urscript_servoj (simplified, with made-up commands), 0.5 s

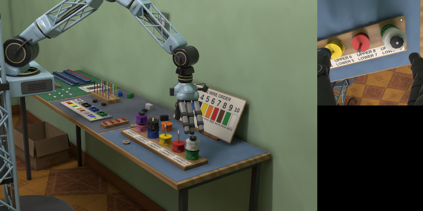R joints 32 50 -24 83 24 51 38, 586 -571 156, 1 0 -100, -21 -98 0, 152, tips 0 -90 177, 30 116 164, 0 90 179, -30 116 164. Torso joints 523. Base. Camera -384 -2140 821, 45 84 -31, 88 -47 1
servoj([0.5665, 0.8781, -0.4144, 1.4537, 0.4152, 0.8917, 0.6699])
rq_move(0)
set_thumb([0.000, -0.090, 0.177])
set_index([0.030, 0.116, 0.164])
set_middle([0.000, 0.090, 0.179])
set_ring([-0.030, 0.116, 0.164])
set_torso([0.523])
set_base([0.000, 0.000, 0.0000])

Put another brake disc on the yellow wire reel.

servoj([0.5458, 0.8516, -0.4177, 1.4920, 0.4126, 0.8804, 0.6784])
rq_move(24)
set_thumb([0.000, -0.080, 0.175])
set_index([0.030, 0.124, 0.158])
set_middle([0.000, 0.078, 0.178])
set_ring([-0.030, 0.124, 0.158])
set_base([0.000, 0.000, -0.0002])
